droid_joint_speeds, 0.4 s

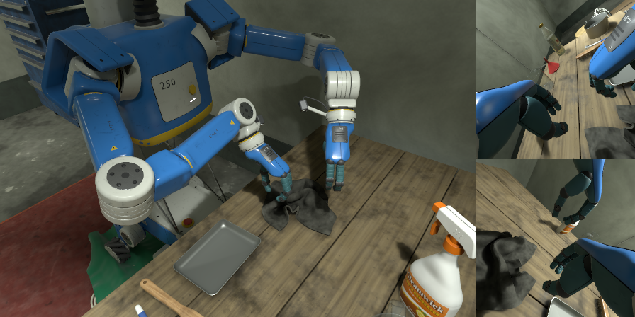R joints 62 40 -72 126 34 -98 97, 475 -26 127, 0 0 -100, 100 -9 0, 27, tips 15 26 125, 21 68 125, 4 68 125. L joints 66 48 -60 96 80 -57 0, 597 30 183, 0 0 -100, -51 86 0, 27, tips 15 -26 124, 21 -68 125, 4 -68 125. Torso joints 349. Base. Camera 809 -556 685, -53 62 -58, 79 61 -6

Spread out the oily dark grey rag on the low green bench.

[-0.02, -0.01, -0.03, -0.01, -0.04, 0.03, -0.01, 0.72, 0.000, 0.000, 0.000, 0.000, 0.000, 0.000, 0.000, 0.000, 0.000, -0.04, -0.02, 0.00, -0.06, 0.07, 0.03, -0.18, 0.72, 0.000, 0.000, 0.000, 0.000, 0.000, 0.000, 0.000, 0.000, 0.000, 0.000, 0.000, 0.000, 0.000]
